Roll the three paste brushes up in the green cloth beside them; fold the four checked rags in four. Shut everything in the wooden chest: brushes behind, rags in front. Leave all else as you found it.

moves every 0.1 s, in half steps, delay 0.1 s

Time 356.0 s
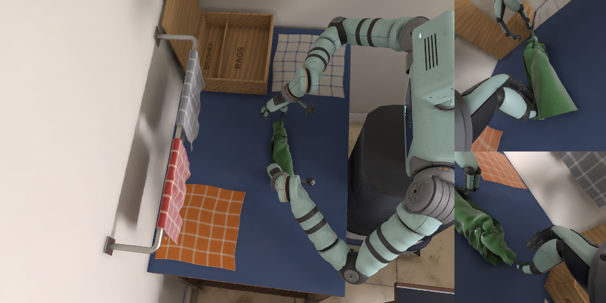C566 R512823421500600500401500488032t513517605i518562605m504562605e570799486 L511836368500600500547500412008t512473604i517448606m503457605e563812292

Li501506500m500505500
Lt500496500
Lt500496500i500506500
Lt500495500i500506499
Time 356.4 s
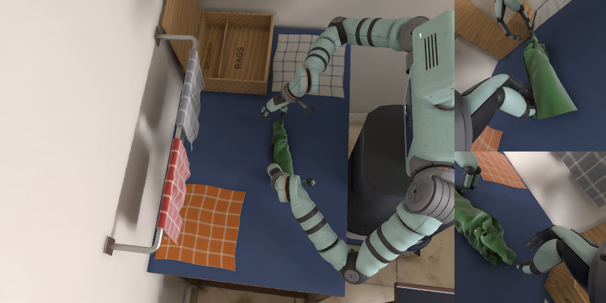C566 R512823421500600500401500488032t513517605i518562605m504562605e571799486 L511836368500600500547500412001t513471605i518454606m503461606e563812292

Lt500494500i500507499
Lt500497499i500504499
Lt501492497i499505498m501503498
Lt501488496i499508497m501505497
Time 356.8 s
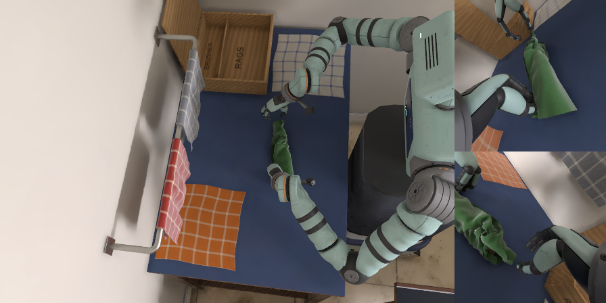C566 R512823421500600500401500488032t513517605i518562605m504562605e570799486 L511836368500600500547500412000t513470605i518457606m503461606e563812292

Lt501485495i499509496
L504500499t501483495i498510496m500506497
L504496499i498510496
L502488500
